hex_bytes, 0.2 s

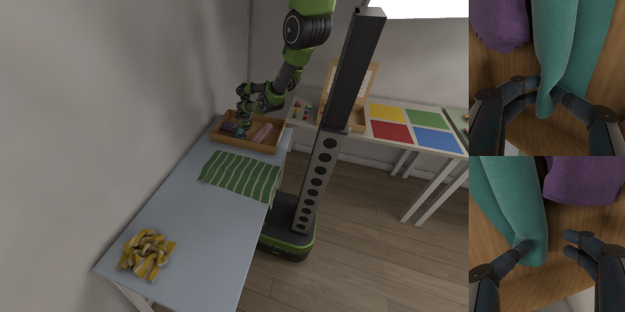R 54 909 1460, -29 95 11, -89 -31 34, 41, tips 0 -30 146, 12 29 147, -12 28 147. L 17 922 1274, -44 88 17, 82 48 -32, 9, tips 0 11 141, 12 -15 144, -12 -14 144. Base. Camera 1760, 0 66 75, 100 0 0

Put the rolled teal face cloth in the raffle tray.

800800800800800800AB88008008008008008008008008008047DE8189357F180AFFF8007EF7F6800800800800800800800800800
